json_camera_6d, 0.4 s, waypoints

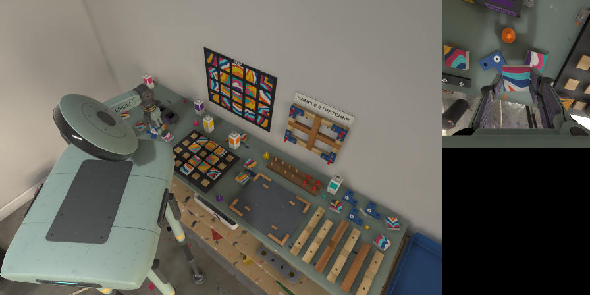R -359 -108 1510, 4 63 77, 90 31 -30, 49. Base. Camera 1162, -4 -64 -77
{"arm": {"position": [-0.359, -0.108, 1.510], "rotation": [0.431, -0.710, 0.558, 0.902, 0.311, -0.301], "gripper": 0.049}, "base": [0.000, 0.000, 0.000]}

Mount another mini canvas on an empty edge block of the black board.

{"arm": {"position": [-0.315, -0.080, 1.485], "rotation": [-0.006, -0.769, 0.639, 0.999, -0.031, -0.028], "gripper": 0.041}, "base": [0.000, 0.000, 0.000]}
